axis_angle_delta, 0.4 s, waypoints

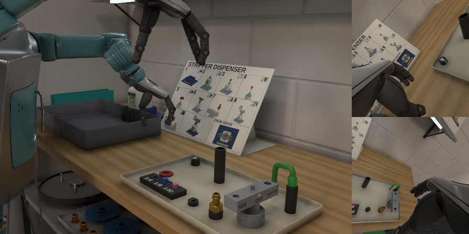R 502 -281 334, 0 0 -100, 100 0 0, 96, tips 15 -12 123, 21 106 124, 4 106 125. L 495 122 112, -1 0 -100, -97 -24 1, 58, tips 15 -10 124, 24 -83 126, 6 -83 126. Base. Camera 452 -943 381, 9 97 -23, 100 -9 1

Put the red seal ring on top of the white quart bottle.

right position: 0.0 0.0 0.0; rotation: 0.98 -0.14 0.12 0.1
left position: 1.6 -16.3 -4.2; rotation: -0.02 -0.01 -1.00 24.6; gripper: 5.8; thumb: 0.0 0.0 0.0; index: 0.0 0.0 0.0; middle: 0.0 0.0 0.0
base: 0.0 0.0 0.0
